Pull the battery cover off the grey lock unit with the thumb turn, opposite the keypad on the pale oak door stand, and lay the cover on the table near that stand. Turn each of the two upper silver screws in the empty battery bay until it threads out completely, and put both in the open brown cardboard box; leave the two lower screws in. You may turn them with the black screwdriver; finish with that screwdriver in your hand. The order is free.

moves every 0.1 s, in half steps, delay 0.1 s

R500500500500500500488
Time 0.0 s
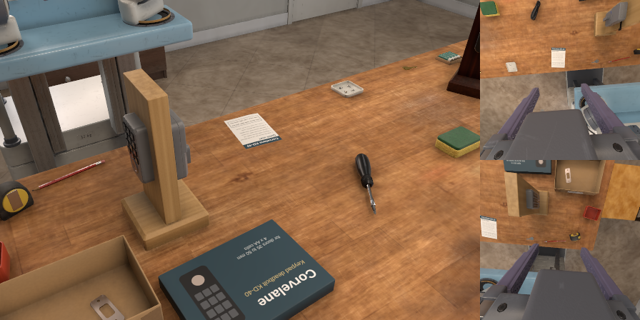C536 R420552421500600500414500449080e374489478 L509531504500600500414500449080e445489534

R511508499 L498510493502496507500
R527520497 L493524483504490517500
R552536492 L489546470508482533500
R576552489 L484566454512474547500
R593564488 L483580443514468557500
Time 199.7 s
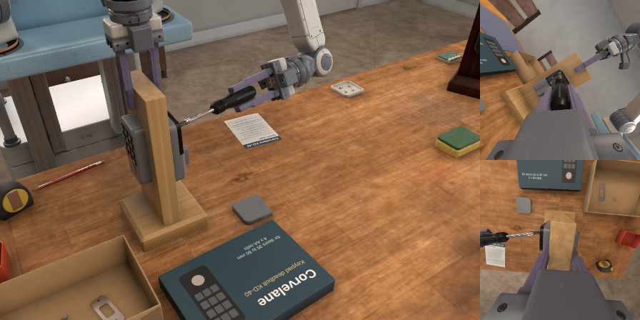C536 R464594418500600499414500449035e408505458 L502606443428499431456423547029e517542501

L497498503378500384500
L495498503383500391500
L493500499415500421500
L490500494456500459500
L492500491515500513500
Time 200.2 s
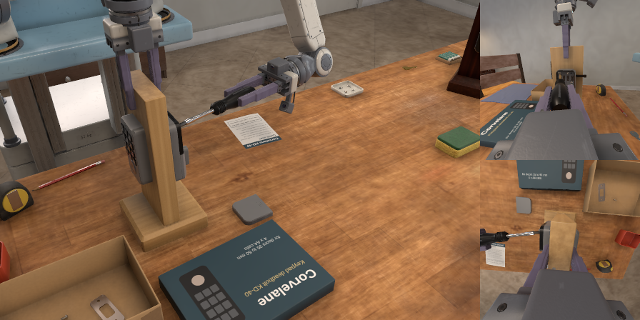C536 R464594418500600499414500449035e408505458 L501606443427498432432504573029e517542501

L497500492562500559500
L498500490596500591500
L499502492613498608500
L499502492620498615500
L499504492622498616500
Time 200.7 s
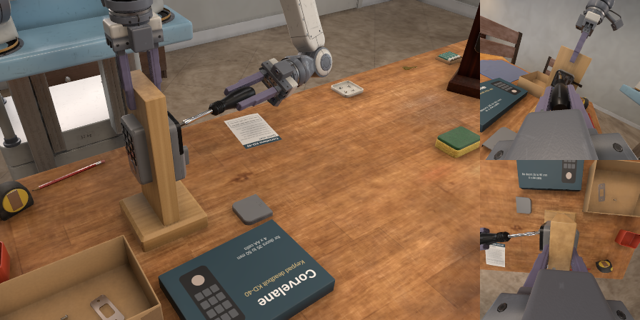C536 R464594418500600499414500449035e408505458 L501606443428499431448435555029e517541501

L498504493623500617500
L498506493622498619500
L495506493622498619500
L494506495622498619500
L494504495622498619500
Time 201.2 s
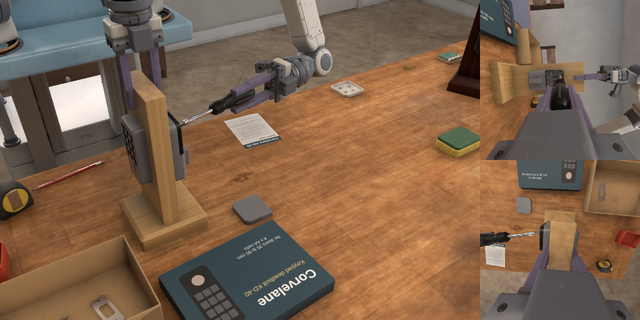C536 R464594418500600499414500449035e408505458 L501607442428501431517403481029e517541501

L493504496622498619500
L493502496623498617500
L491502498623498617500
L491500498623496617500
L491500498623496617500
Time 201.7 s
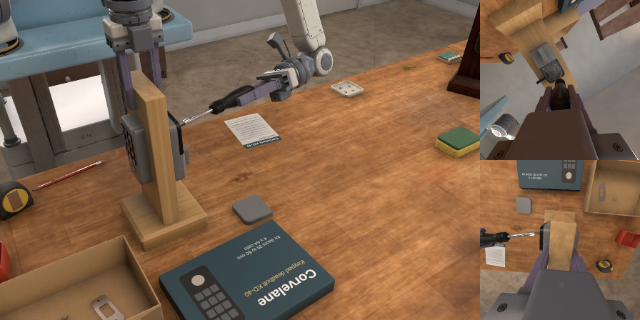C536 R464594418500600499414500449035e408505458 L501608443427502432566480428029e517541501

L491498498623496617500
L493498496623496617500
L493496496623496617500
L493496496623496617500
L494494495623496617500
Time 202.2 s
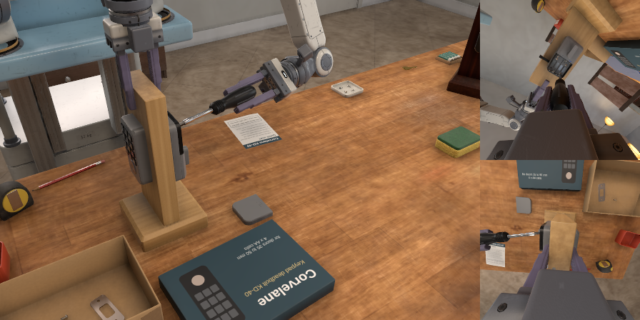C536 R464594418500600499414500449035e408505458 L500608444425502434541579455029e517542501

L495494493625496616500
L495494493625496616500
L497494492625496616500
L498494490625496616500
L498494490619496611500
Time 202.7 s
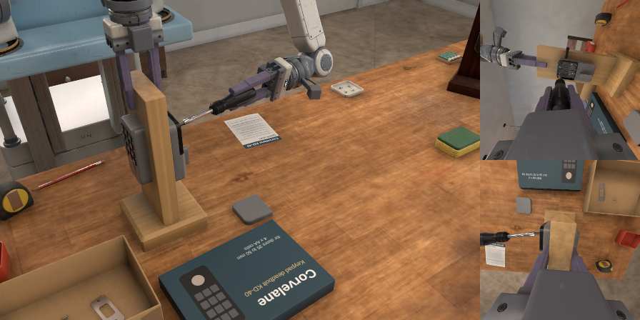C536 R464594418500600499414500449035e408505458 L500606444425499434470590533029e517542501

L498496490588498582500
L498498490553498549500
hold
hold
hold
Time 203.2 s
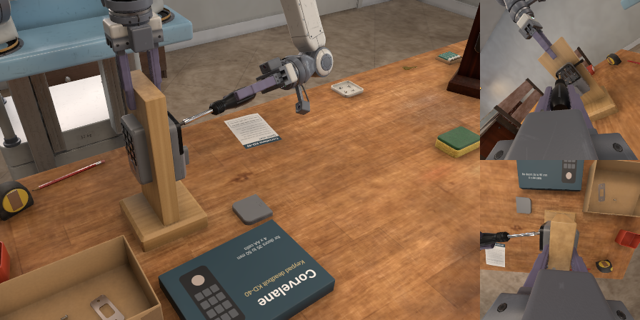C536 R464594418500600499414500449035e408505458 L500606444425499433444556561029e517542501

hold
L501500498
L504500501495496496500
L505502504467498468500
L505502504430498434500
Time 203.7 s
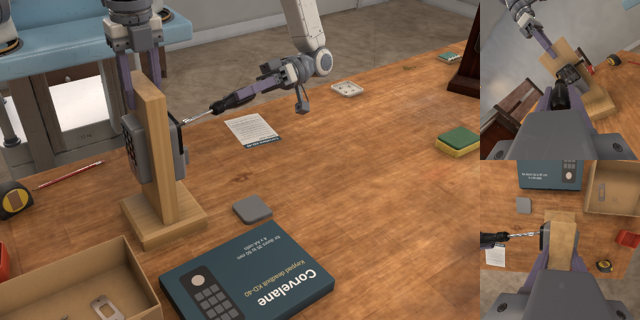C536 R464594418500600499414500449035e408505458 L500606444426499433446560559029e517541501

L502504504403500408500
L500504503388500395500
L502506501381500389500
L502506501378500387500
L501506498378500387500
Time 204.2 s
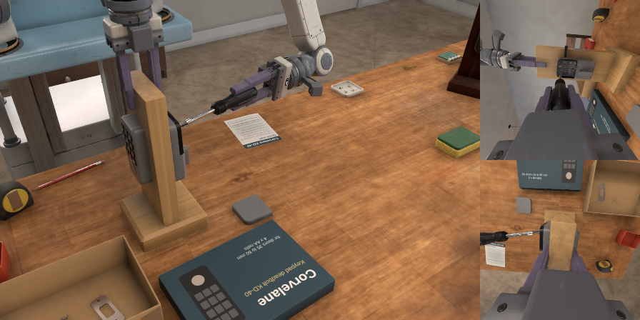C536 R464594418500600499414500449035e408505458 L501607444426501433504600497029e517542501

L501506498380500385500
L503504497380500385500
L504502495378500384500
L504502495377500385500
L504502495377500385500
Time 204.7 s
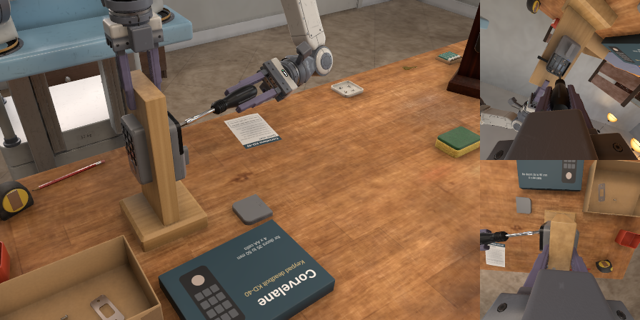C536 R464594418500600499414500449035e408505458 L501608444427502432563539433029e517541501

L504500495378500387500
L504498495378500387500
L504496495380500385500
L504496495380500385500
L503496497380500385500
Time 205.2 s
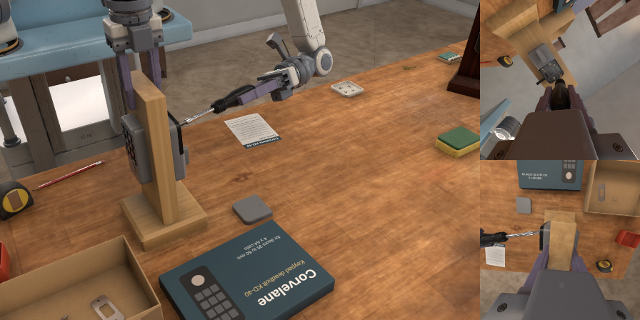C536 R464594418500600499414500449035e408505458 L502608443428501431552435445029e517542501

L503494497378500384500
L501494498377500385500
L500494500377500385500
L500494500380500385500
L499494502380500385500
